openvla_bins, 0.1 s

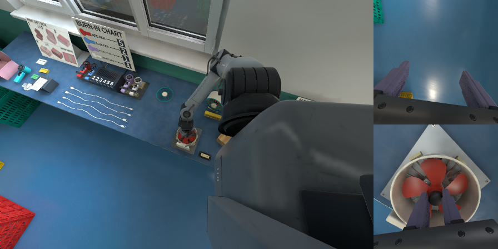R 2 69 984, 1 36 93, 86 -48 18, 24. L -192 671 617, -13 33 94, 50 -79 35, 94. Base. Head -86 69. Camera 1016, 0 -36 -93

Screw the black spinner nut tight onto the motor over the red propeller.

128 128 128 128 137 151 0 128 128 128 128 128 128 255 128 128 128 128 128
